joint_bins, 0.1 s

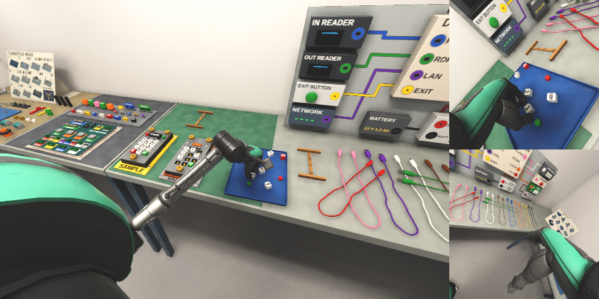R joints 118 106 -67 134 -89 103 -137, 289 -398 363, -1 1 -100, 94 -34 -1, 96, tips 15 -12 123, 21 106 124, 4 106 125, -13 107 122, -28 104 102. L joints 15 27 -14 111 20 -75 18, 513 214 31, 6 -2 -100, -99 8 -6, 16, tips 15 -25 125, 15 -68 125, 6 -44 74, -10 -40 66, -21 -39 59. Torso joints 321. Base. Camera 97 47 505, 64 43 -64, 54 -84 -3

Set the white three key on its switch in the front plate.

128 128 128 128 128 128 128 255 128 128 128 128 128 128 128 128 128 128 128 128 128 128 128 128 128 128 128 128 128 128 13 128 127 128 128 131 128 128 128 128 128 128 128 128 128 128 128 128 128 128
